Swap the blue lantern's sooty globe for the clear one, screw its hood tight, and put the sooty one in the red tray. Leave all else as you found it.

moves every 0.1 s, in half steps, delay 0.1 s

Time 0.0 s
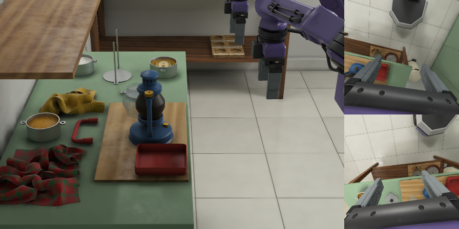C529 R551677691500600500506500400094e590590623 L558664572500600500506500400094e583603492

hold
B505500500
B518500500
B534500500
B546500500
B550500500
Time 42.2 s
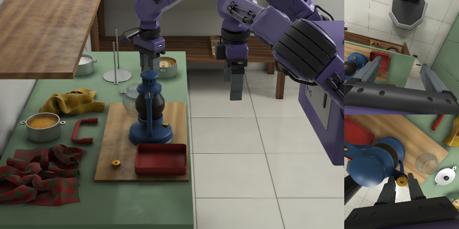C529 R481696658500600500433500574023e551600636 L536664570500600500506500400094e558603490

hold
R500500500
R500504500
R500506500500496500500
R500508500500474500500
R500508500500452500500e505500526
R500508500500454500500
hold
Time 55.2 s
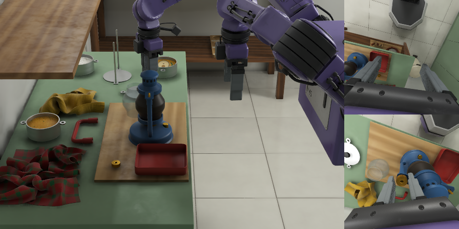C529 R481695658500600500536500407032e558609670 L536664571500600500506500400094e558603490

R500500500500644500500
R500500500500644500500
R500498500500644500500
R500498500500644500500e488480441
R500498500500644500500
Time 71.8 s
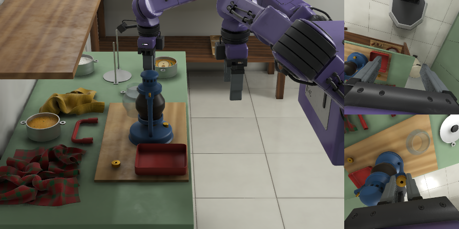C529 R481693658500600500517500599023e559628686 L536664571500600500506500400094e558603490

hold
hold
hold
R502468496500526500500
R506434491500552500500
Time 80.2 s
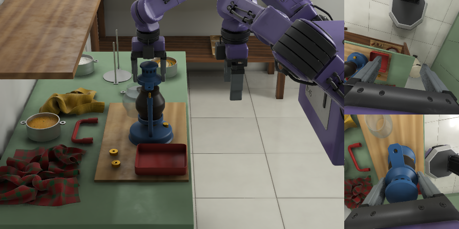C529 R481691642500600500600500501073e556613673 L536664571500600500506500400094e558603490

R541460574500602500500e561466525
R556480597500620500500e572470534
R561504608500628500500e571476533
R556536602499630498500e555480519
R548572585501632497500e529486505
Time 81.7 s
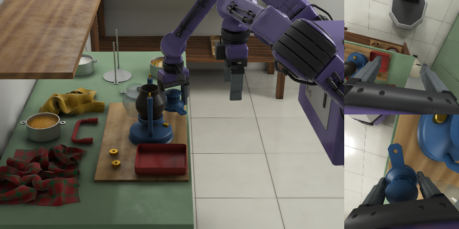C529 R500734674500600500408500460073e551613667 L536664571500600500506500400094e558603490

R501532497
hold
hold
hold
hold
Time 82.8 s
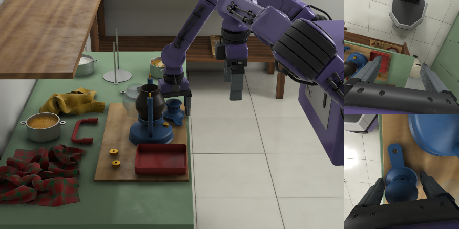C529 R500741674500600500403500475085e547617665 L536664571500600500506500400094e558603490

R500444500500496500500
R499422498500476500500
R501410497500448500500
R500402496500414500500e564456532
R498396494500390500497e573464543
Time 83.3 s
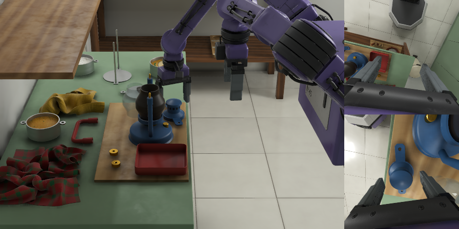C529 R499727674500600500410500456085e553610666 L536664570500600500506500400094e558603490

R495392492500374500500e574476548
R491392487502370499500e567488545
R486392478502368499500e556496542
R481394467502368499494e542504535
R473404455500368500500e520512527
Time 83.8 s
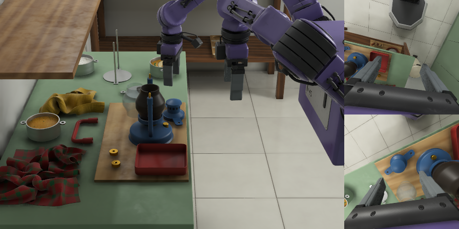C529 R498703671499600500485500401076e569604675 L536664571500600500506500400094e558603490

R466418441499368498497e498516516
R458440425499368498500e473522503
R451462413502368499500e454524492
R448482405500368500500
R446494406500372500500
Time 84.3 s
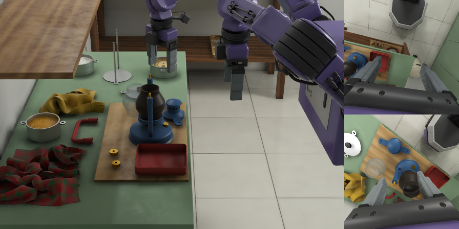C529 R489688656500600500577500437073e567608678 L536664571500600500506500400094e558603490

R458508420498390501500
R468516440498414501500
R483516466498448501500
hold
hold
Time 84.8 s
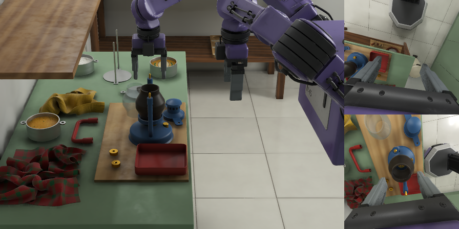C529 R481689642501600500600499501073e556613673 L536664570500600500506500400094e558603490

R500500500
R500500500500500500500
hold
R500502500
R500518500
R500536500500498500500e492518505
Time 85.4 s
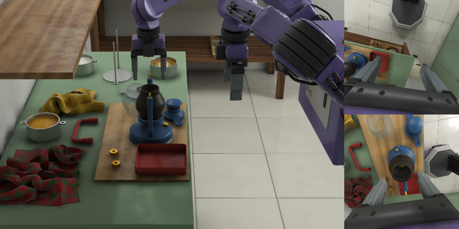C529 R481690641500600500600500502073e556613673 L536664570500600500506500400094e558603490

R499546498
R499546498
R500538500
R502532499
R502518499
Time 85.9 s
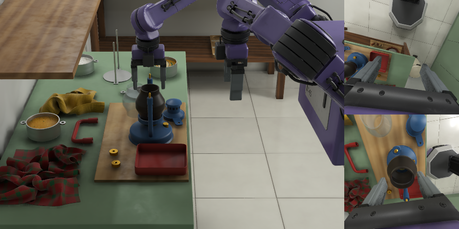C529 R481698641501600500600499503073e554617674 L536664571500600500506500400094e558603490

hold
hold
R500500500
R500500500500500500479
hold
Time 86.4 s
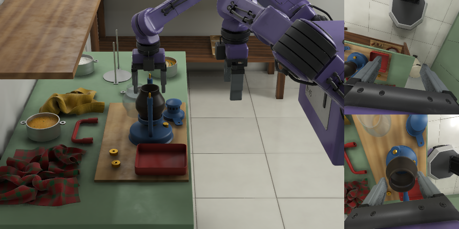C529 R481701641500600500600500503073e553618674 L536664571500600500506500400094e558603490

hold
hold
R500490500
R500472500500500500495
R500450500
R502434499
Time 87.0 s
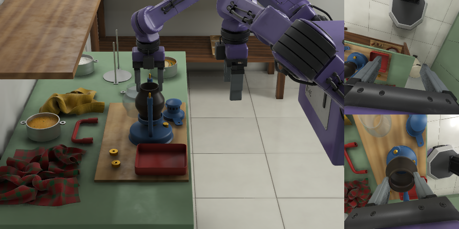C529 R481698641500600500600500503056e554617674 L536664571500600500506500400094e558603490

R502440499
R500462500
hold
hold
R500500500
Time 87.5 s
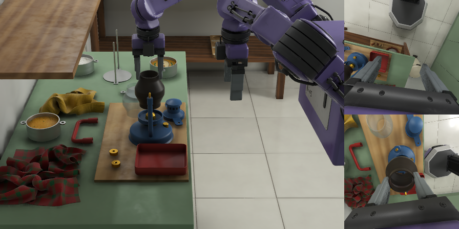C529 R481689641500600500600500503056e556613673 L536664570500600500506500400094e558603490

hold
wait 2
R502498499
hold
hold
R502468499
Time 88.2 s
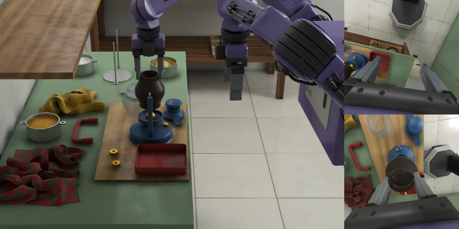C529 R481689641500600500600500503056e556613673 L536664571500600500506500400094e558603490

R503436498e514484500
R512404492e523472499
R523400488e529468498
R536426479
R547466470
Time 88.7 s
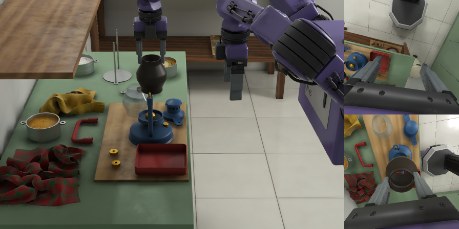C529 R484674640500600500600500503056e560609673 L536664571500600500506500400094e558603490

R558514450
R564548430
R554570408
R537578392e467498464
R510580384e441504443
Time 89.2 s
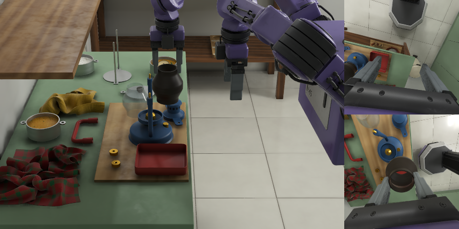C529 R496680626500600500600500503056e564605672 L536664571500600500506500400094e558603490

R484578384e429512427
R466580400e424522423
R463582424e432532432
R472580454e449534454
R485570477e465532475
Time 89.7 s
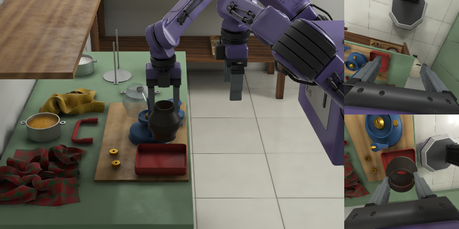C529 R493696605501600501600499503056e549608657 L536664570500600500506500400094e558603490

R493544493
hold
hold
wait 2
R500500500
R500512500
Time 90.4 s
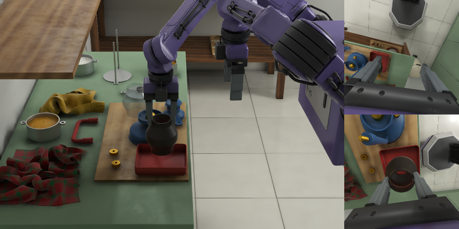C529 R491706602500600500600500503056e544612654 L536664570500600500506500400094e558603490

R500534500
R500550500
R500550500
R500540500
R501530502
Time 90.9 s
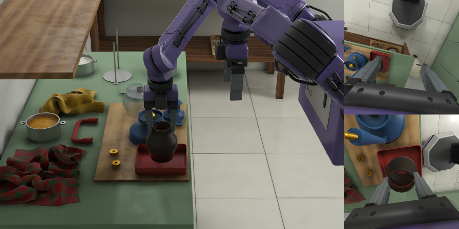C529 R490713602500600500600500503056e542615653 L536664570500600500506500400094e558603490

R503520501
hold
hold
hold
R500500500500500500513
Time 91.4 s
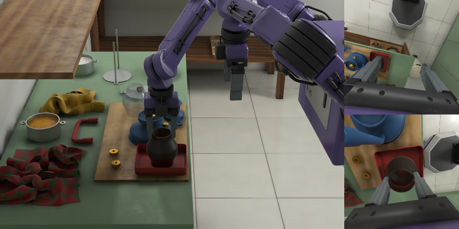C529 R491717602500600500600500503056e541617652 L536664570500600500506500400094e558603490

hold
hold
hold
R500496500
R500472500
R497444507
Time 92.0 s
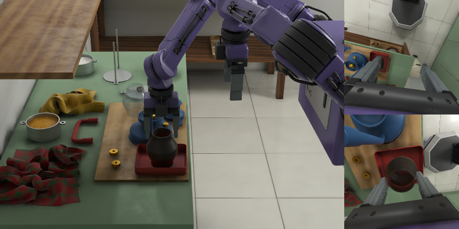C529 R491717602500600500600500503069e541617652 L536664570500600500506500400094e558603490

R492420529
R484410556e538476547
R475416590e540486562
R466428613e539498568
R461446630e535506565
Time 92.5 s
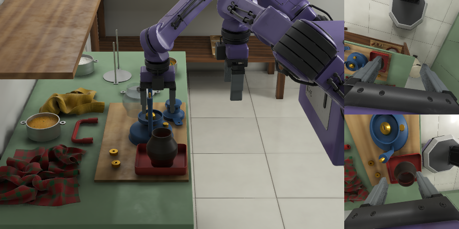C529 R487700613500600500600500503069e547612659 L536664570500600500506500400094e558603490

R459458636e529516560
R459466639
R457472640501500502503
R458480641
R458490641
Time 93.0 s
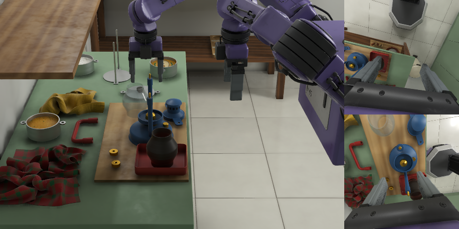C529 R478691644500600499600500504072e554615673 L536664570500600500506500400094e558603490

R458506641502500499500
R458524637e481548515
R463550619
R470572598
R481580562
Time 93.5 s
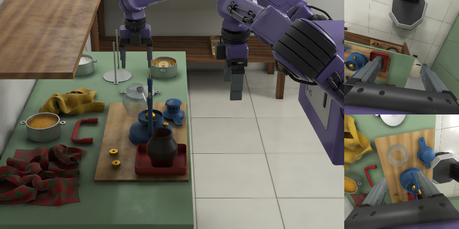C529 R469695673501600499600499504072e552624677 L536664571500600500506500400094e558603490

R488574534
R495550510
hold
hold
R500500500
